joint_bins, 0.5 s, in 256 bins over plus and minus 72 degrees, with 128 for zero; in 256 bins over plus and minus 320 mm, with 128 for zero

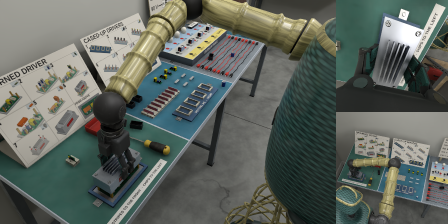R joints 100 3 71 100 -83 -70 6, 588 244 70, 0 1 -100, -100 3 0, 68. Torso joints 637. Base. Camera 197 647 726, 37 -69 -62, -87 -49 3

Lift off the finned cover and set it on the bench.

126 129 129 109 132 124 107 138 128 128 128 128
